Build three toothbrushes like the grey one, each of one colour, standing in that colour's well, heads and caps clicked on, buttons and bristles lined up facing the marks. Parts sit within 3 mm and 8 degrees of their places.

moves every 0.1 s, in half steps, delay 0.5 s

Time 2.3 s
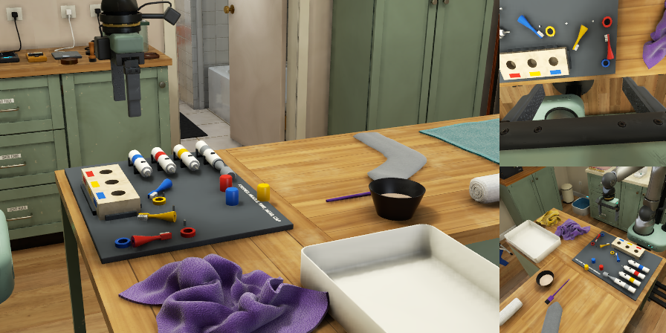C520 R446571522500600500539500408110e356503521

hold
R500494500
R500482500e500482500
R500466500e500464500
R500454500e500456500
R500450500e500458500
R500454500e500460500
R500460500e500460500
R500466500e500460500
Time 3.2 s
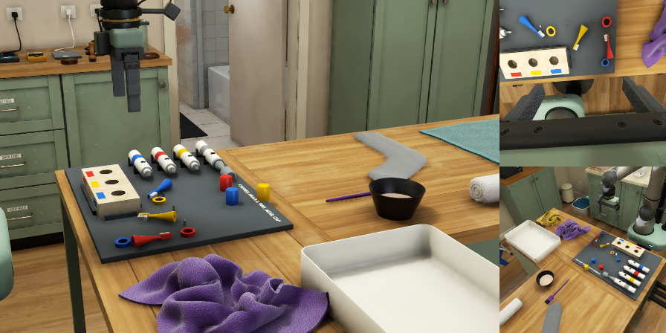C520 R446568522500600500539500408110e356502521

R500478500e502464500
hold
hold
R500500500
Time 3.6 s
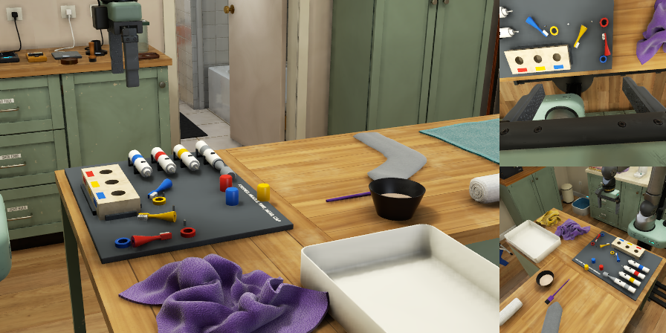C520 R446556522500600500539500408110e356490521

hold
hold
B500498500
B500493500
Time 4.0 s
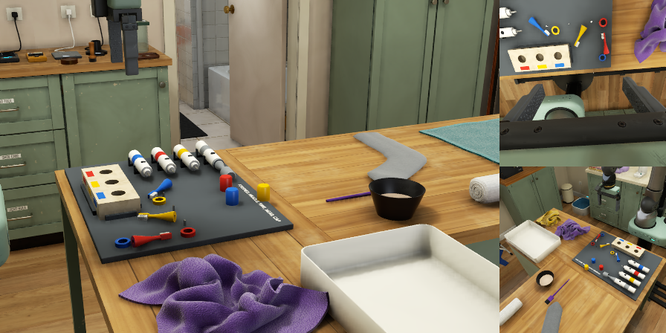C520 R446553522500600500539500408110e356485521

B500484500
B500474500
B500465500
B500458500
B500452500
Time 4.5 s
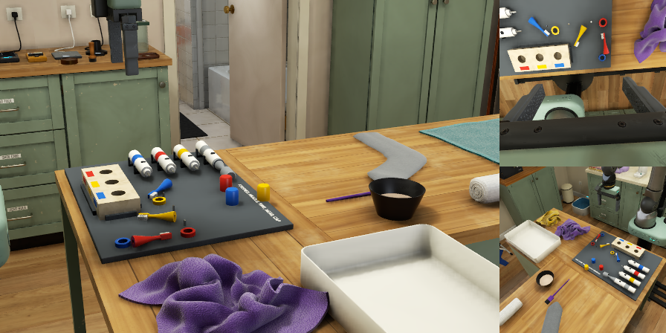C520 R446553522500600500539500408110e356486520

B500446500
B500440500
B500436500
B500434500
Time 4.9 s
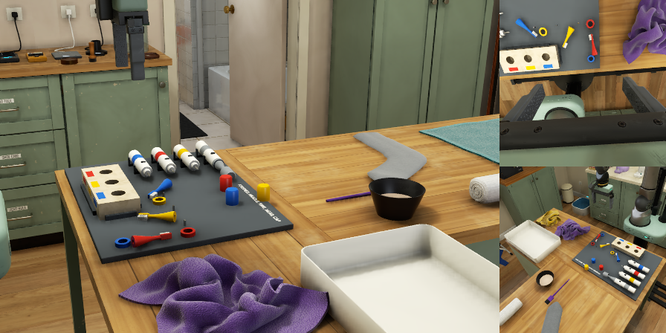C520 R451553510500600500539500408110e360486511

B500433500
B500432500
B500433500
B500435500
